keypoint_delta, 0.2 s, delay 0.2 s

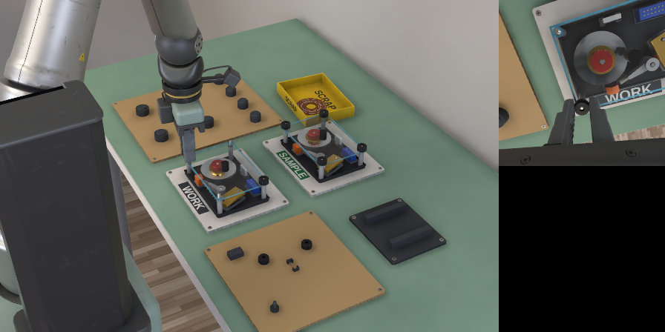R -125 798 1108, 0 100 0, 28 0 -96, 17. Base. Camera 1657, -1 60 80, 100 2 0

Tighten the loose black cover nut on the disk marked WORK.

R500500500528500486471500510 B500500500
